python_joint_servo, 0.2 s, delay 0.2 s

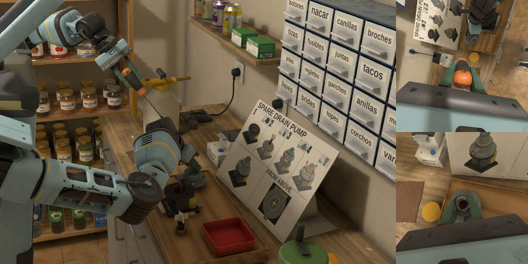R joints 70 0 -71 75 -150 70 45, 561 110 107, 58 28 -77, 44 -90 0, 29. L joints 131 76 -101 128 -85 66 141, 411 280 346, 54 -33 -78, -83 -5 -56, 32. Torso joints 518. Base. Camera 79 -1225 877, 32 85 -42, 94 -33 3
right.servo_j([1.215, -0.003, -1.243, 1.316, -2.611, 1.218, 0.789])
right.gripper.move(0.029)
left.servo_j([2.291, 1.335, -1.772, 2.235, -1.490, 1.146, 2.467])
left.gripper.move(0.032)
torso.move(0.518)
base.move(0.000, 0.000, 0.000)

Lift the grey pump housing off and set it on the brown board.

right.servo_j([1.210, -0.003, -1.245, 1.315, -2.614, 1.215, 0.789])
right.gripper.move(0.000)
left.gripper.move(0.000)
